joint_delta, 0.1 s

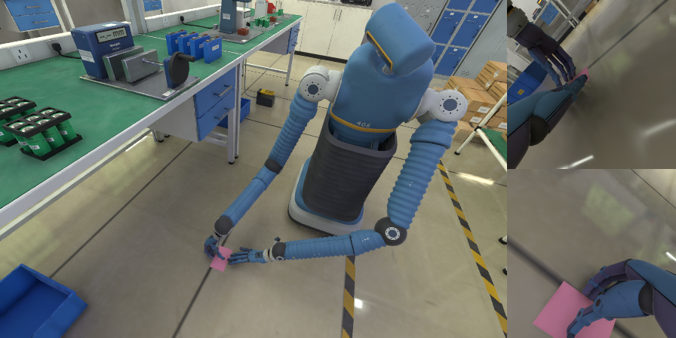R joints 27 12 11 88 -2 -79 84, 643 -483 29, 14 37 -92, 0 -93 -37, 47, tips 15 11 144, 23 72 142, 6 74 144, -10 73 137. L joints 70 0 -101 61 42 -17 7, 582 -307 -30, 3 -13 -99, -26 96 -13, 31, tips 62 -120 83, 27 -161 111, 4 -172 117, -18 -162 112. Torso joints 21. Camera 1154 -184 1181, -72 -21 -67, -35 93 8

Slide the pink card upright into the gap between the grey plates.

R498501506508519497490497t500501500m499494498r500500500 L505495492495511489499498t500500501i500500500m501505505r500500501
